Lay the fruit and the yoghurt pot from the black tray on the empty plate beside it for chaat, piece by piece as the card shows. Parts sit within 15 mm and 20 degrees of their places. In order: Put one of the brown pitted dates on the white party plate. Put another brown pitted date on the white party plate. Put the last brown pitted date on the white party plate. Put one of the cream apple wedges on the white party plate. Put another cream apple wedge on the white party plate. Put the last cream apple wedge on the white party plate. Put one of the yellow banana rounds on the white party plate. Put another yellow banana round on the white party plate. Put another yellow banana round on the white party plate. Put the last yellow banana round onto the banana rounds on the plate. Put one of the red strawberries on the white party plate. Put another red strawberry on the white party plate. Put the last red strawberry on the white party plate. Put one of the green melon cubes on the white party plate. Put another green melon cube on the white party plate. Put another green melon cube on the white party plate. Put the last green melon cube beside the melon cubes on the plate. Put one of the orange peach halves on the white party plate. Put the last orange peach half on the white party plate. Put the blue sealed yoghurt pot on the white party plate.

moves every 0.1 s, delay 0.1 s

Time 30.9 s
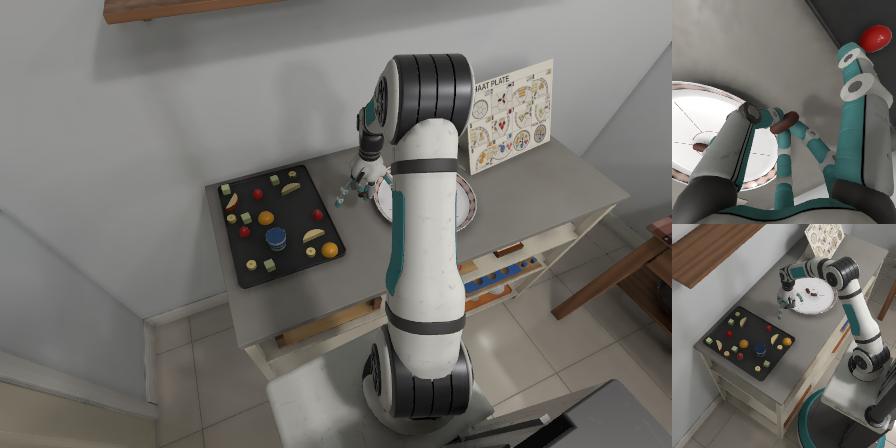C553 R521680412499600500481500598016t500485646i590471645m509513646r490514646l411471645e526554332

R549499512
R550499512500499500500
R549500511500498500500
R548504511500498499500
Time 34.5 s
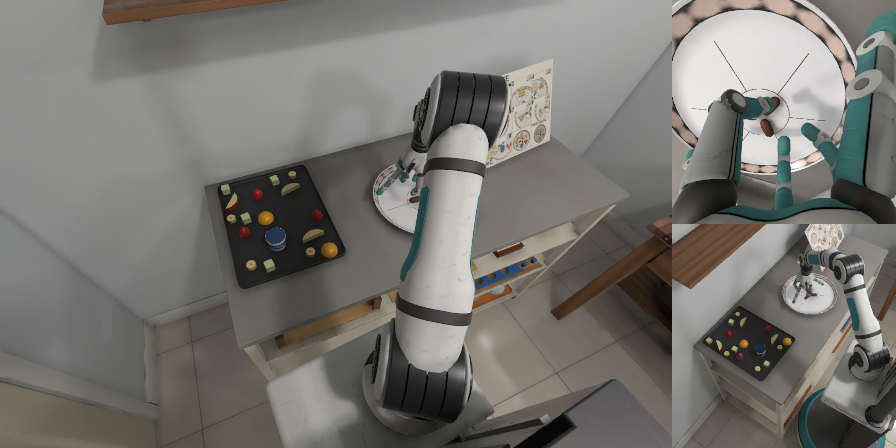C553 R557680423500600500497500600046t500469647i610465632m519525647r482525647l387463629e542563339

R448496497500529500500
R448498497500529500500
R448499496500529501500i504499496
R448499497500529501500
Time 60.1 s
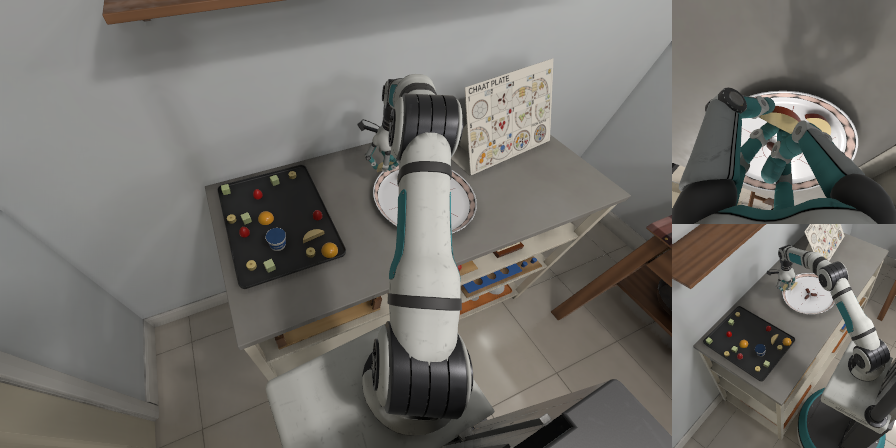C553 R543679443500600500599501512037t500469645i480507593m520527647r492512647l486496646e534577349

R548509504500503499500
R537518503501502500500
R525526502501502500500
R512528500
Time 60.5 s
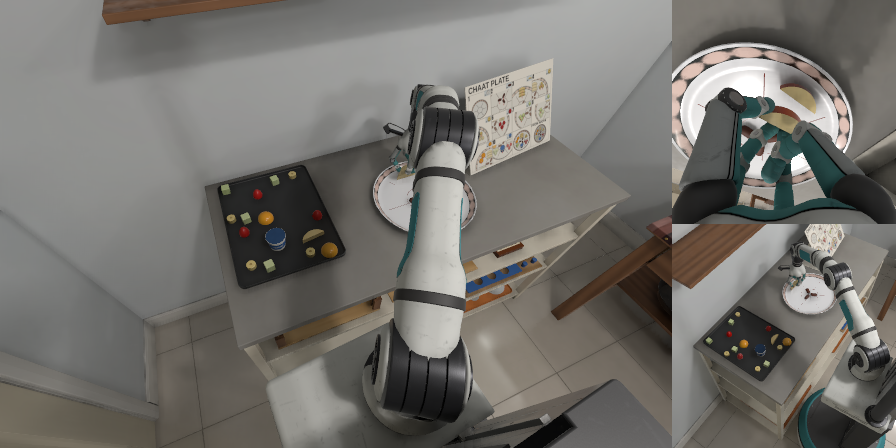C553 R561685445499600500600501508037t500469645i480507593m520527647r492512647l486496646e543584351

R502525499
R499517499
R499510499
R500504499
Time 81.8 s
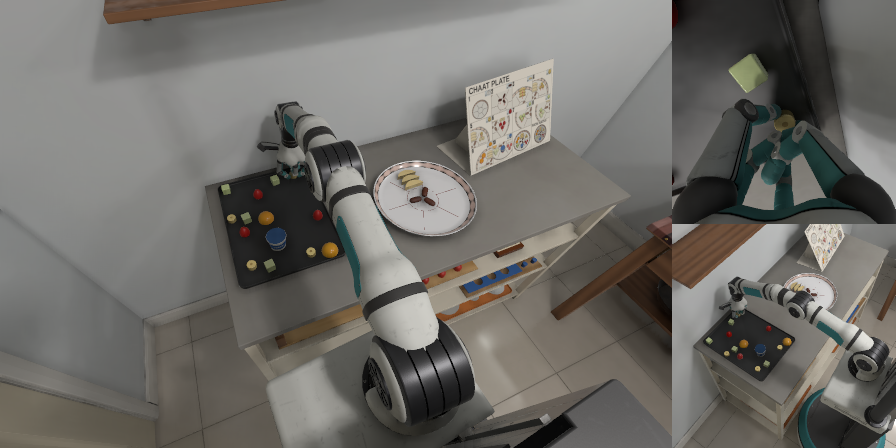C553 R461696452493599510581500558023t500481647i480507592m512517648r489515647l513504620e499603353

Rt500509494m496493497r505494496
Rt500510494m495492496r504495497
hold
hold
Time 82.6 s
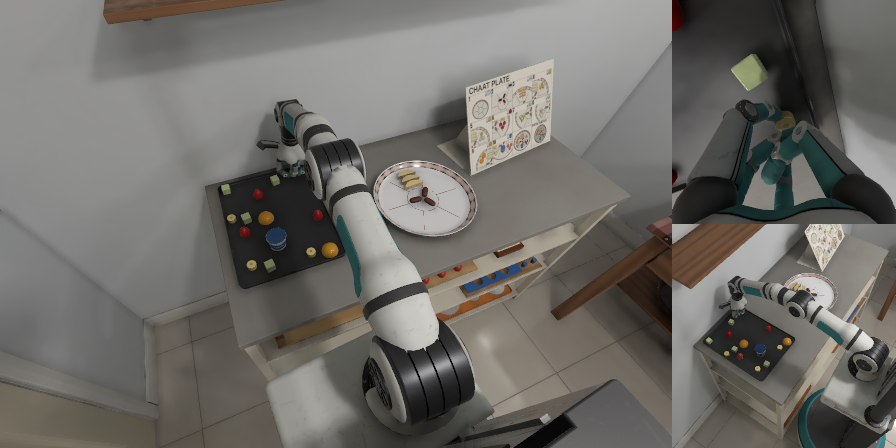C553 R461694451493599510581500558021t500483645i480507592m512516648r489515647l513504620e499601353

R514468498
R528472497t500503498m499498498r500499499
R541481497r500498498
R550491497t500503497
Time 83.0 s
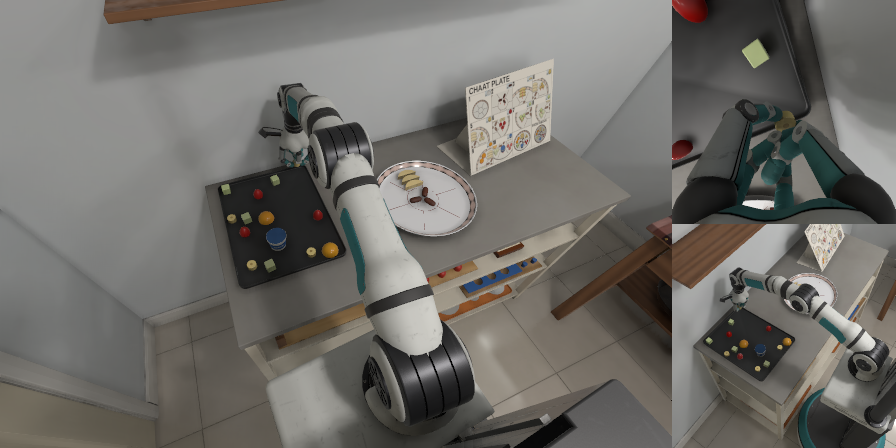C553 R467681451493599510581500558022t500483645i480507592m512517648r489516647l513504620e503590351

R554497496t500505496m498496497r501496497
R555498496t500507496m496494497r502495498
R554498496t500511494m495492496r503494498
R554499496
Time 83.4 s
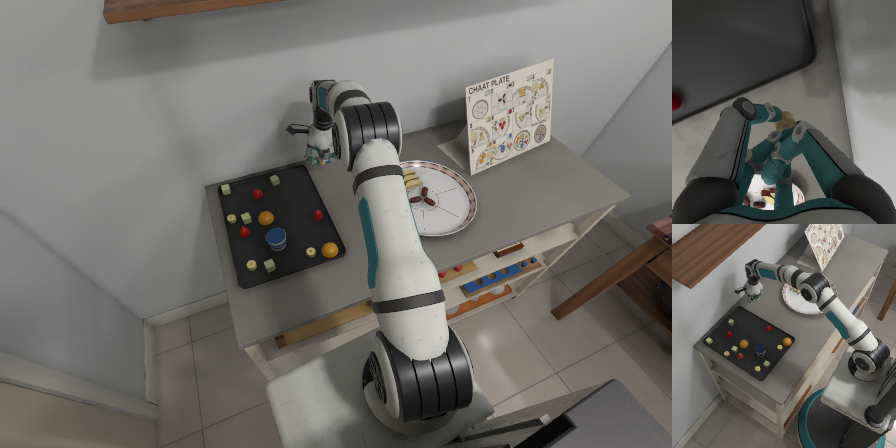C553 R490679450493599510581500558023t500483644i480507592m512517647r488516646l513504620e513580349

R554499496500499499500
R554499496t500500502m499496499r502498499
R553499496t500503500m498494498r503497499
R553499496t500506496m498492497r504496498
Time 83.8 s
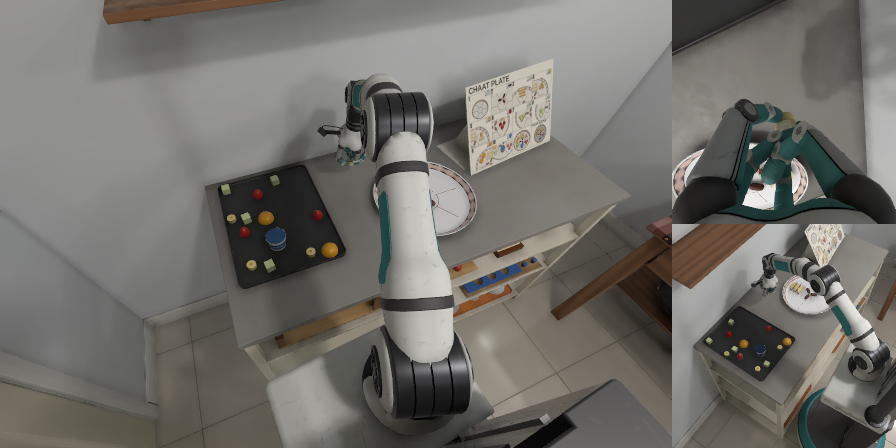C553 R514679448493599510581500559023t500483645i480507592m512517647r488516647l513504620e524575348

R554499496500499500500t500504497m497491496r505495497
R554499496t500503498r505494496
R553499496t500504498m495491496r504493496
R552499496
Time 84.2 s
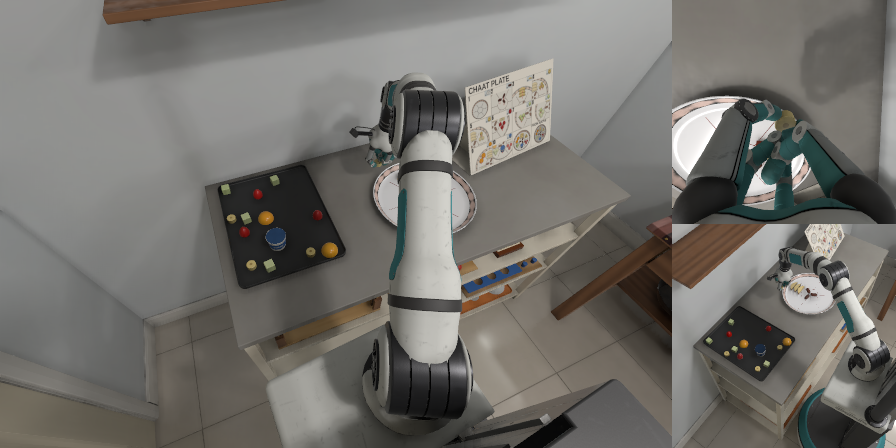C553 R538679447493599510580500560022t500481646i480507592m513515647r490515647l513504620e535575348

R553499496
R553499496
R553499496500499499500
R553500495
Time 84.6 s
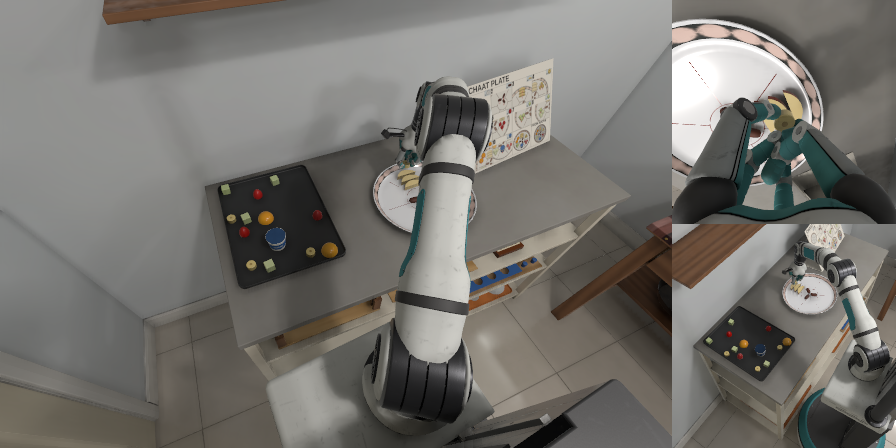C553 R558679446492599510580500560021t500480646i480507592m513514647r490514646l513504620e545577347

R552502496
R550507496500500500500
R540517496
R528526497
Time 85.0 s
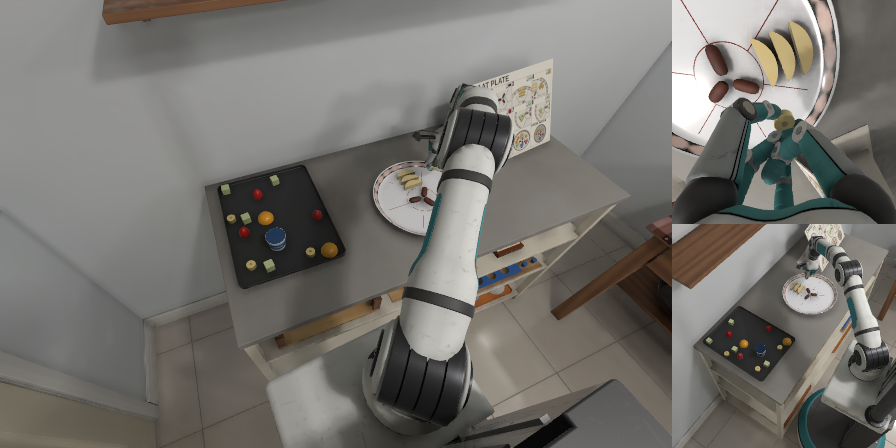C553 R585680445493599510579500561021t500480646i480507592m513514647r490514646l513504620e556584348

R514528499
R504525499
R499518498
R499511499
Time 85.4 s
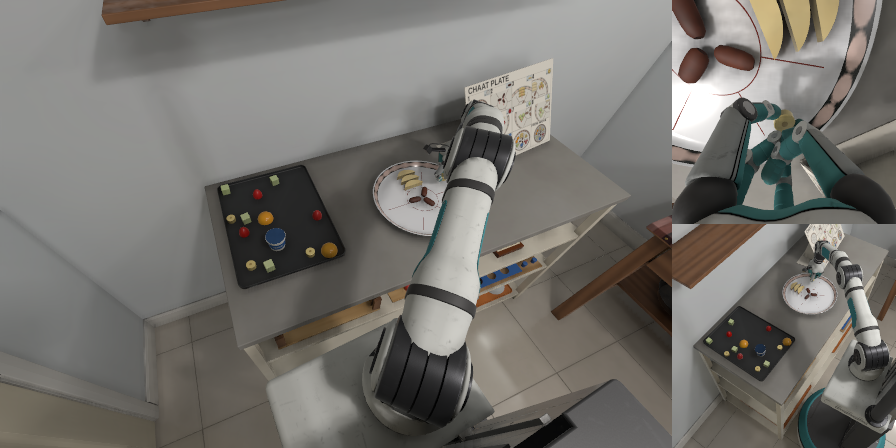C553 R592693444492599509579500561021t500480646i480507592m513514647r490514646l513504620e560594350

R500505499
hold
hold
hold
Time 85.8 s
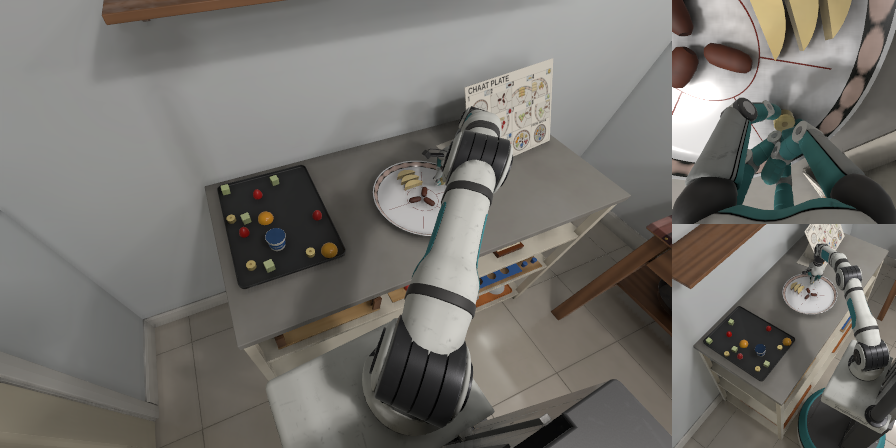C553 R592696444493599510580500561021t500480646i480507592m513514647r490514646l513504620e561596350

hold
hold
R499499499
R498498499
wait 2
R499499498
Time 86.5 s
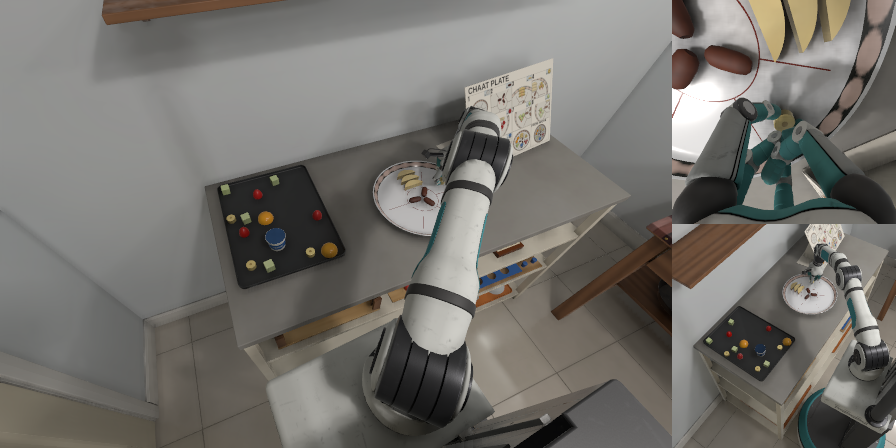C553 R592696444493599510580500561021t500480646i480507592m513514647r490514646l513504620e560595350

hold
Rt500494500m503504500r497504500
Rt500492500m502504500
Rt500492500m501505500
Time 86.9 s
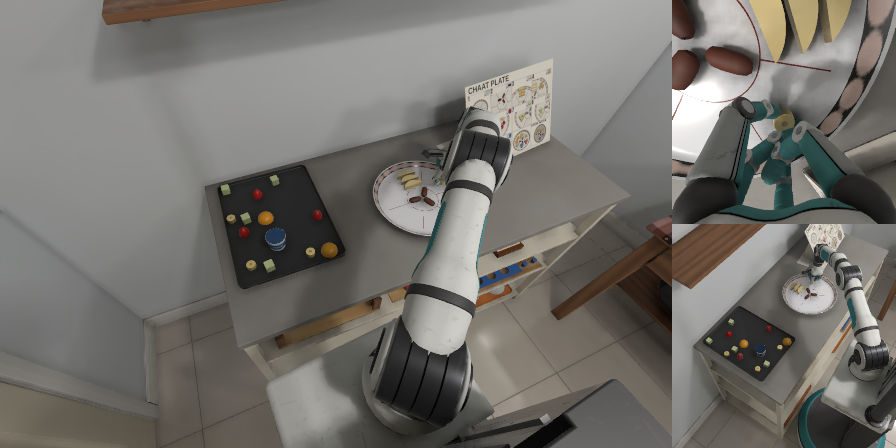C553 R592696444493599510580500561025t500477646i480507592m513515647r489515646l513504620e560595350

Rt500499499m501505500r497505500
Rt500504499m501503500r498503501
Rt500506499
Rt500503500
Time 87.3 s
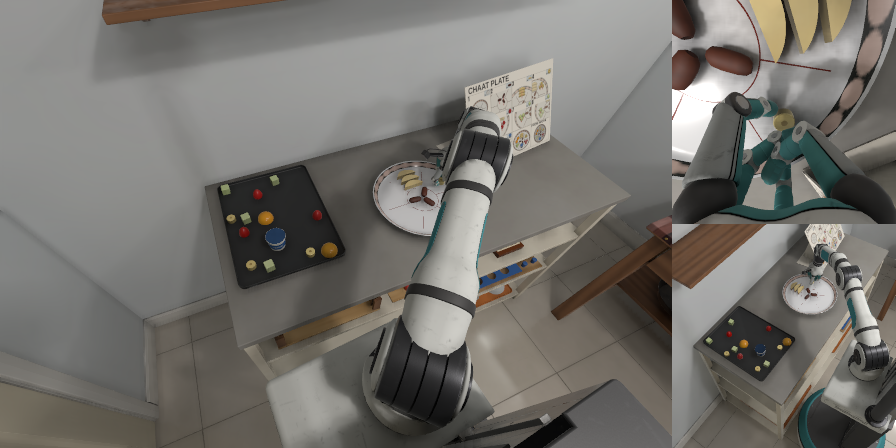C553 R592696444493599510580500561033t500475645i480507592m515520647r485519646l513504620e560595350

hold
Rt500498502m499500500r501500500
Rt500498501
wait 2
R500494499
R500487499
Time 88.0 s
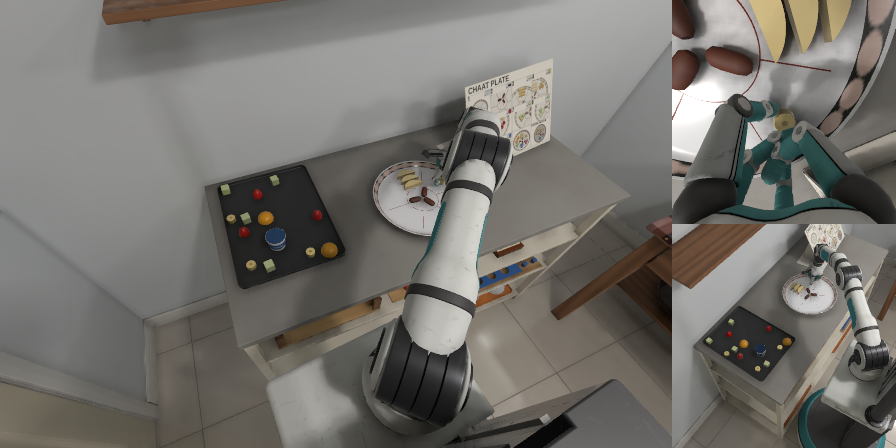C553 R592696444493599510580500561033t500475646i480507592m514520647r486520647l513504620e560595350

R499478499
R499472498
R499473498
R500480499
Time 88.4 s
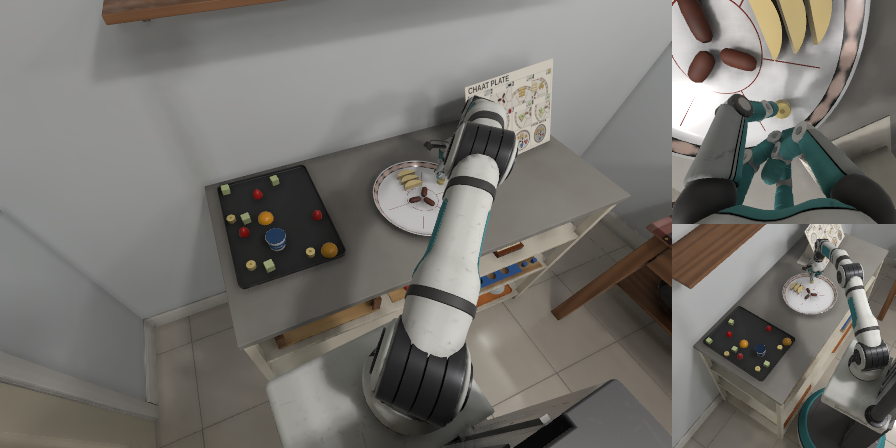C553 R592688444493599510580500561033t500475646i480507592m514520647r486520647l513504620e560590349

R500489499
hold
hold
hold
R495493496500497500500t500497500i532489548m502502500r498503500l457486530
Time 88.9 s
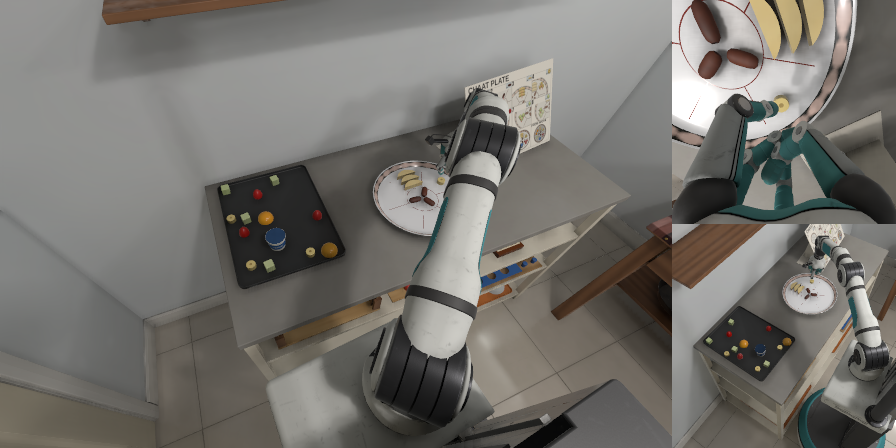C553 R592683444493599510580500561033t500475646i480507592m514520647r486520647l513504620e559588348

R489487492500493500500t500494500i594469558m504505500r496505500l398467525
R477488484500488500500t500492500i629458529m505506500r495507500l382462504
R466493477500484500500m504505500r496505500
R459496472500480500500
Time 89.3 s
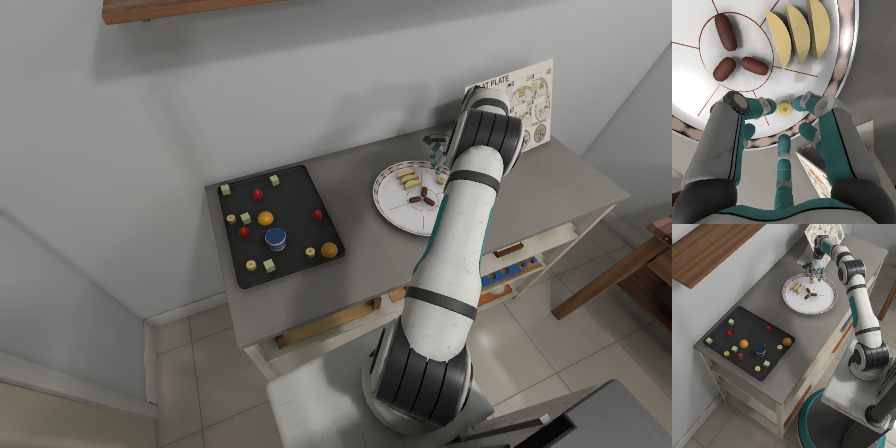C553 R587679440492599509573500569043t500470646i556482654m517524647r483524647l430477652e557581346

R457498470499478499500i518494487l487496490
R456499470498478498500l495498495
R456499471498477498500i504499496l496499496
R456499471499476498500i503499497l497499497
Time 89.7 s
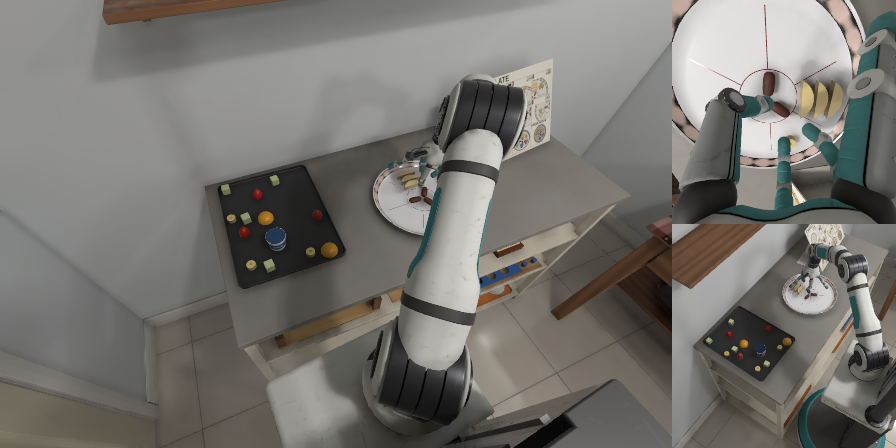C553 R568679428491599505547499588050t500467646i610464632m519527647r481527647l390464632e548566339

R456499470499475498500i503499497l498499498
R456499470499474498500l497499497
R457499471499474497500i503499497l496499496
R457499471499474497500
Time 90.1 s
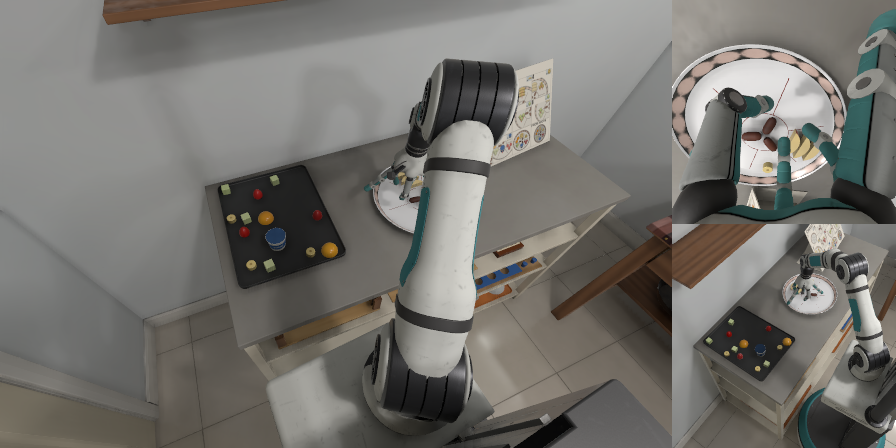C553 R548679415494600501510499600050t500467646i611464631m519527647r481527647l390464632e539556333

R456499471500474498500
R456499470500474498500
R457499470500475498500
R457499471500475499500
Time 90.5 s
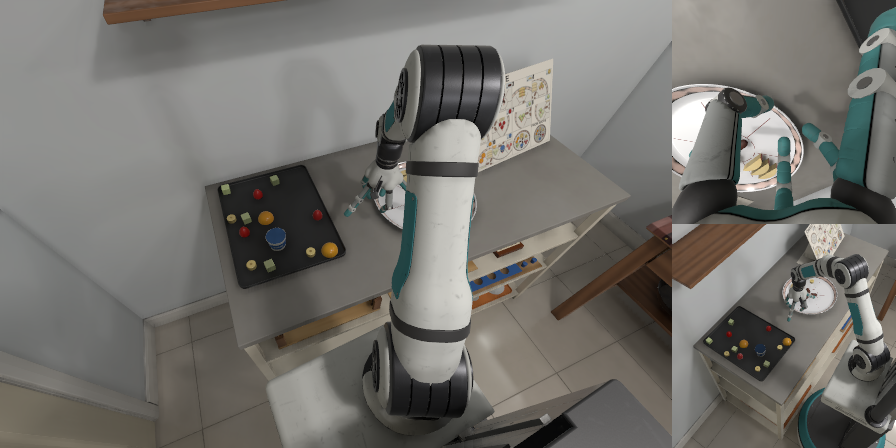C553 R529679402498600500469500595050t500467646i612464630m519527647r481527647l389464631e529549326

R457499471500475499500
R457499470500475500500
R457499470500476501500
R458499471500477501500
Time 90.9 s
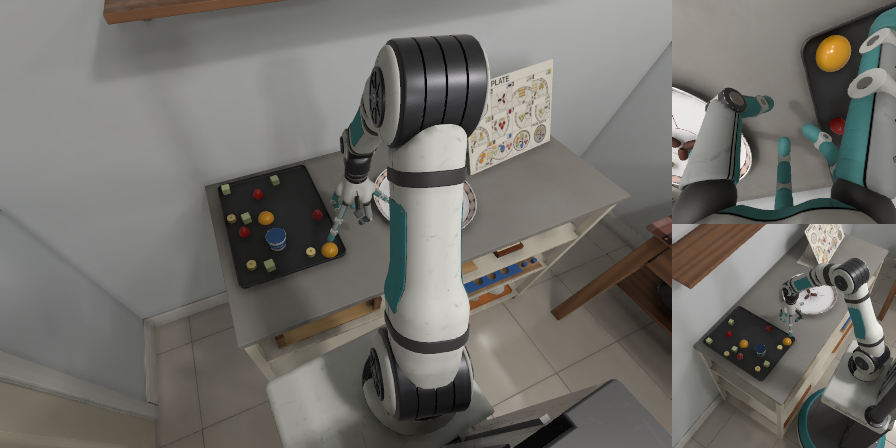C553 R510679389501600500435500576050t500467646i612464630m519527647r481527647l389464631e521544318

R459499472500478500500
R461499473499480500500
R465500476499483501500
R472502481500487501500
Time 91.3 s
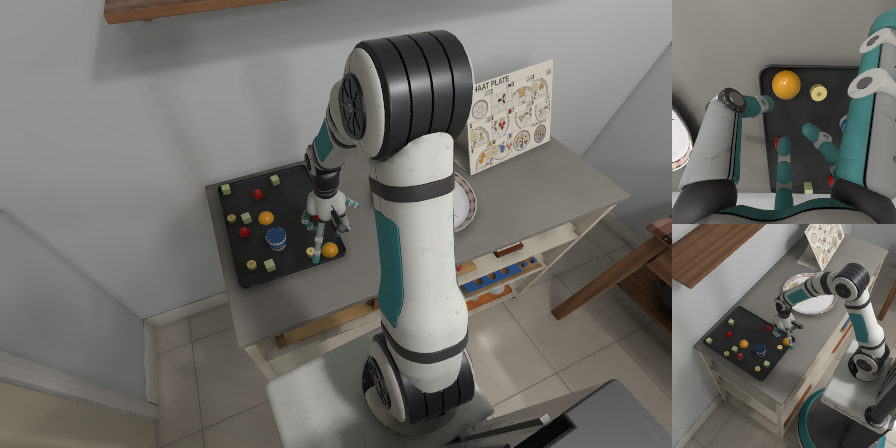C553 R491679377501600500413501550050t500467646i612464630m519527647r481527647l389464631e514541312

R479503485500490501500
R488504491500493501500
R495506495499496500500
R499504498
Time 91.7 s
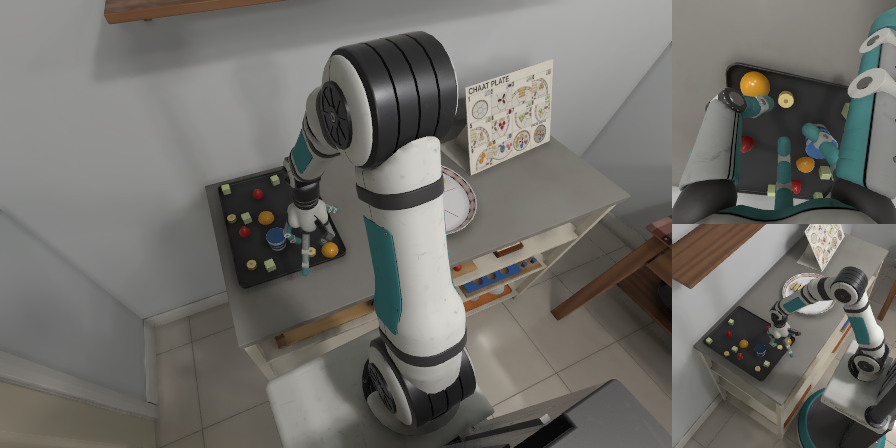C553 R481680371500600501406500535050t500467646i612464630m519527647r481527647l389464631e511541310

R501501499
hold
hold
hold
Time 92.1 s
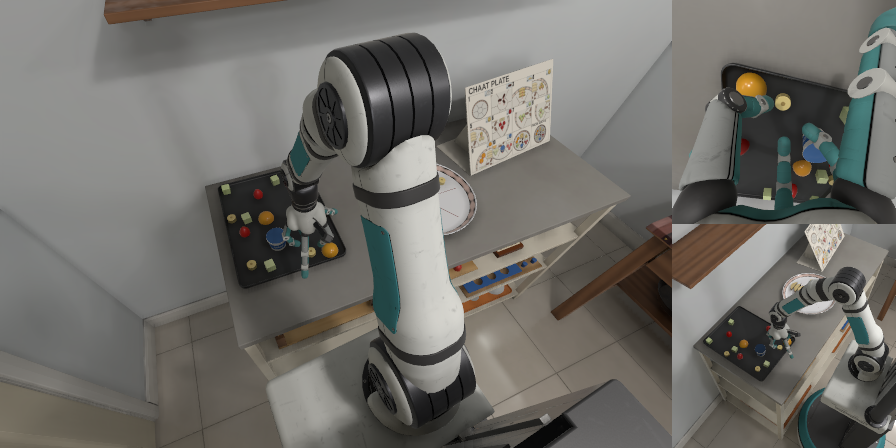C553 R480682370501600500406501534050t500467646i612464630m519527647r481527647l389464631e510542310

hold
hold
R502500500
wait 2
R501499500
hold
R502501500t500501500i501499499m499498500r501498500l498499498
R502507500t500505500m497495500r503496500
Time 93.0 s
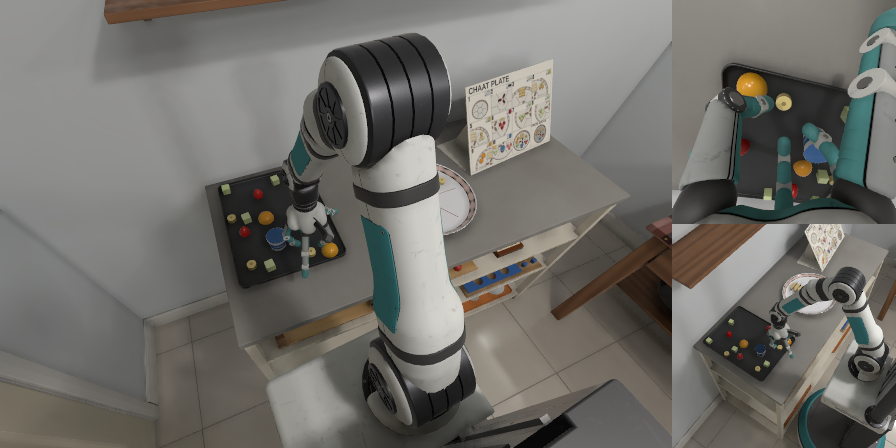C553 R481682370501600500406501534050t500467646i612464630m519527647r481527647l389464631e510542311

R501515501501500501500r503496500
R500524502t500505500i501500499m496495500r503496500
R501529500t500505500m496495500r503496500
R501524500t500505500m496495500r503496500
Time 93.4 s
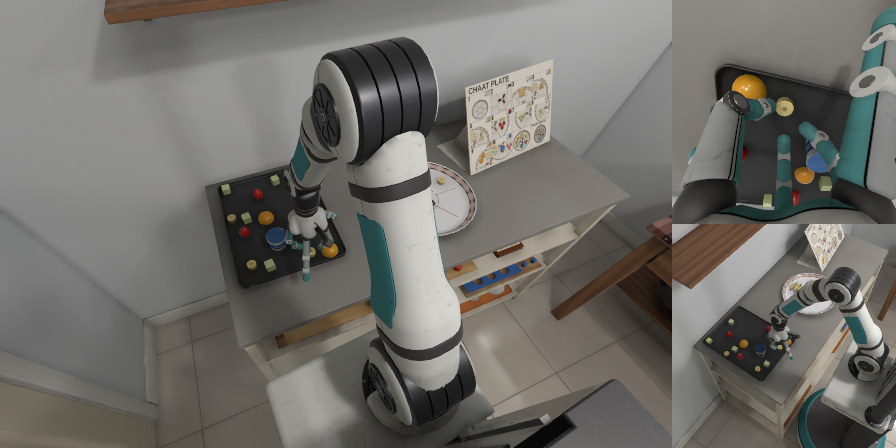C553 R481689371500600500406500534040t500472646i612463630m516522647r483523647l389464631e508545315

R501514499t500505500m496495500r503495500
R501506499t500505500m496495500r503495500
Rt500505500m496495499r503495499
Rt500503500m498497499r504495499
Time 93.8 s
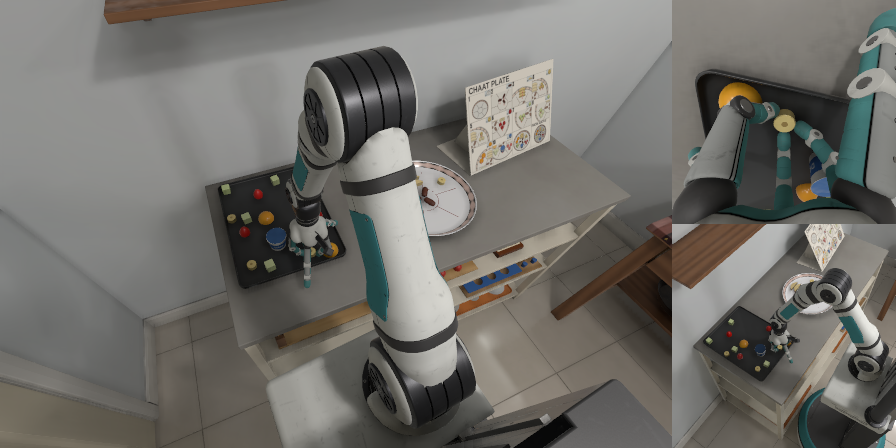C553 R481696371500600500406500534027t500478647i611464631m512517647r487518647l389464631e505549320

Rt500499500m499499499r503496500
Rt500501499m499498499r501500500
Rt500506497i501500499m497495497r502498498l499500499
Rt500511495i498501502m495492496r503496496l502501502
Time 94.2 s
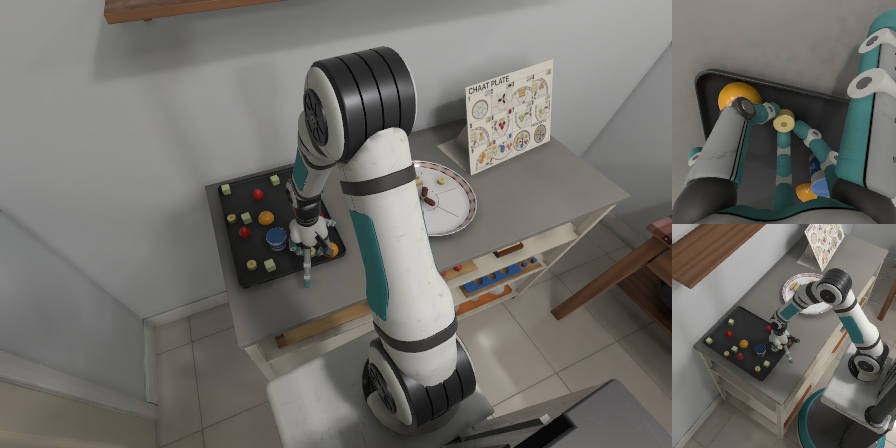C553 R481696371500600501406500534023t500478647i611464631m511516647r489515647l389464631e505549320

Rt500510496i494502505l506502505
Ri493502506r503495497l507502506
Rt500507497i493502505l507502506
R501498499i494502504l506502505
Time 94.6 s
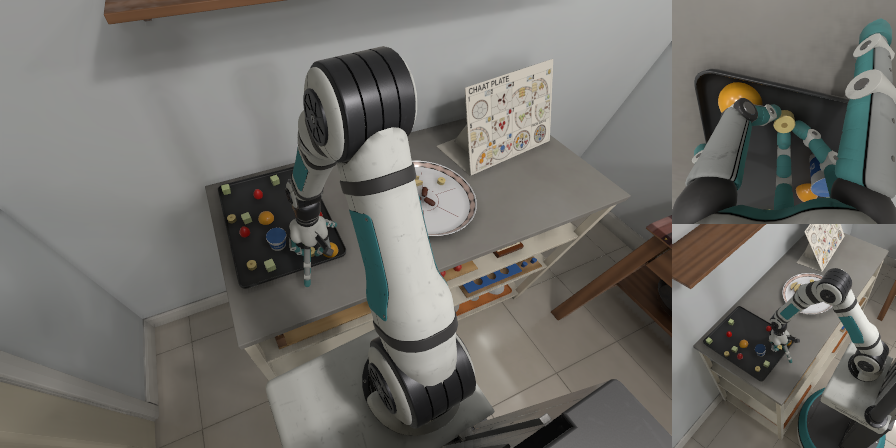C553 R481696371500600501406500534021t500481646i605466636m511515647r489514646l395466636e505549320

R501493499t500508496i495501503l504501503
R501486500i494502504m495492496
R501477500i493502504
R503470500
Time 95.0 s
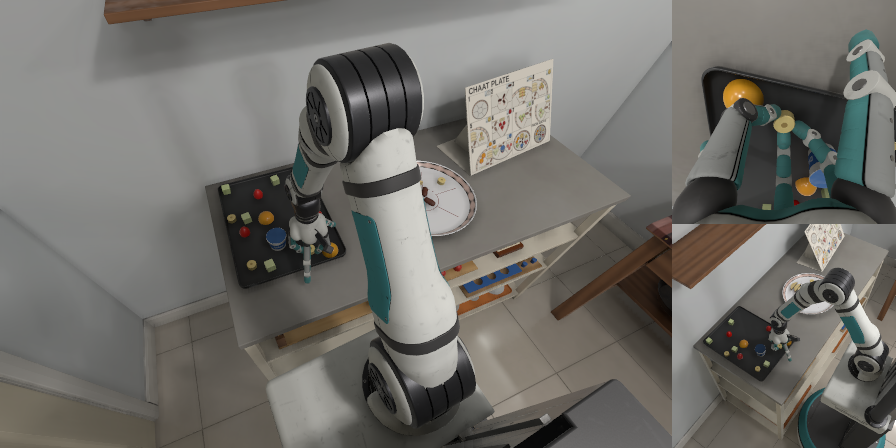C553 R481692371500600501406500534021t500481647i598468641m510515647r489514646l399467640e506547318

R512469507500498500500m495492495r504495497l501500501
R522473515499495500500t500510495i496501502
R533482524499494500500i496501502m494491494r505494496
R540492530500494500500t500511494
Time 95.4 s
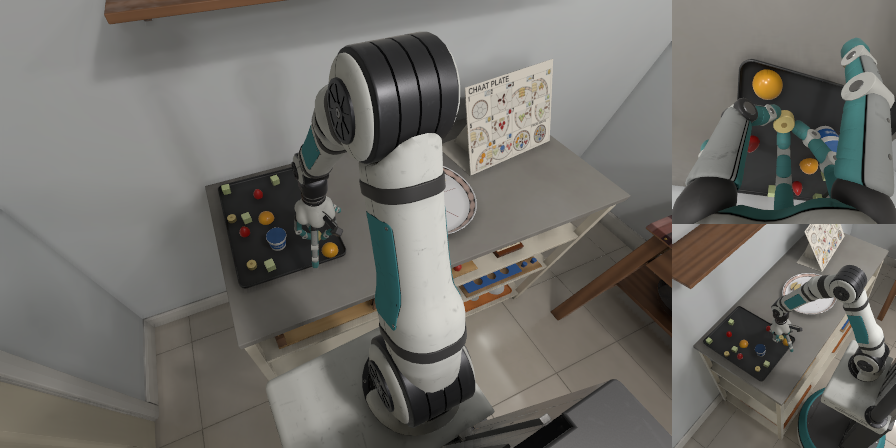C553 R487680376499600500404499529021t500481646i592470644m510515647r489514646l401468640e512542312

R544498531500494499500i498501501
R544499531500493499500
R544499531501493500500
R543499530501493500500
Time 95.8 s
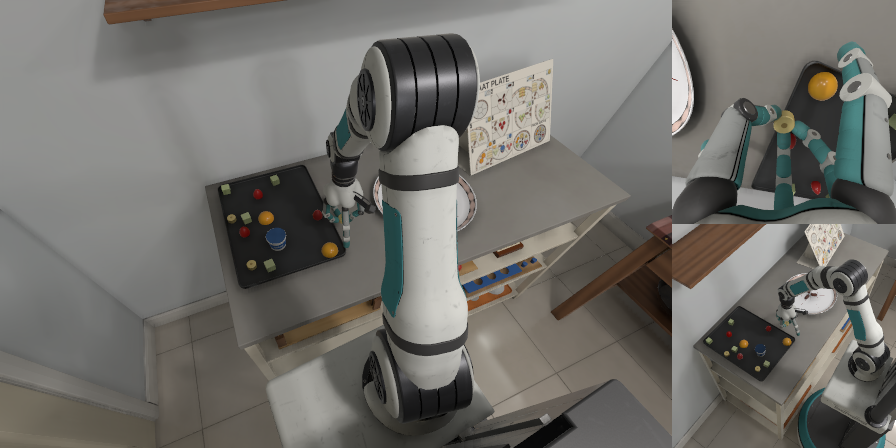C553 R504679388500600500402500520020t500481646i590471645m510515647r489514645l401467640e519544318

R543499531500492499500
R543499531500492499500
R543499531501492499500
R543499531501492500500
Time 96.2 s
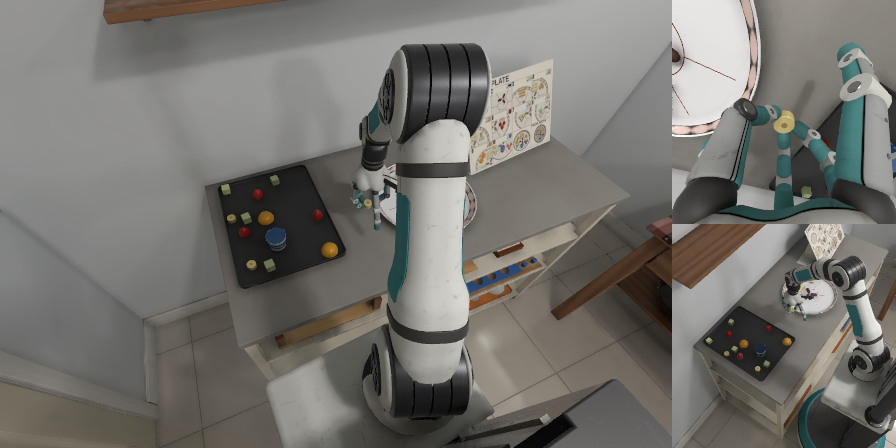C553 R525679404500600500400500507020t500481646i590471645m510515647r489514645l401467640e526549326

R543499531501492500500
R543499531501493499500
R543499531500493499500
R542499530500492500500
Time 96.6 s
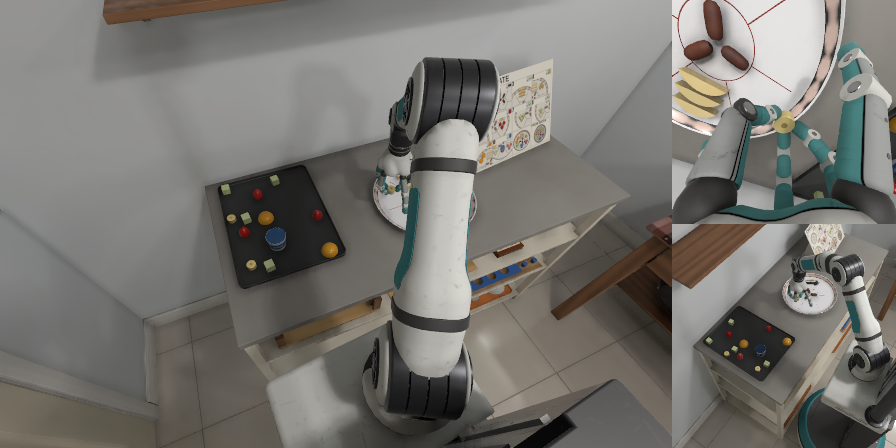C553 R542679417500600500400500496020t500481646i590471645m510515647r489514645l401467640e534557334

R542500530501492500500t500510495i499500500m495490495
R543499531501493499500
R543499531501493499500
R541500530501493500500
